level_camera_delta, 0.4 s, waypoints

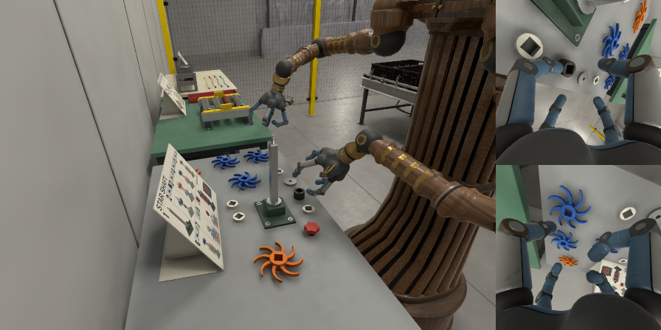R 56 473 1260, -35 94 -6, -23 -15 -96, 82, tips 0 -67 179, 34 0 132, 0 34 132, -68 0 179. L 207 564 907, -55 71 43, -83 -49 -25, 95, tips 0 62 179, 52 0 179, 0 -52 179, -63 0 179. Base. Camera 669, -3 48 88, 100 6 0

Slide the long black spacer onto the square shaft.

R509556516526447506501t500500500i500500500m500499500r500500500 L500500500500500500501i500500501m500500501r500500500 B500500500
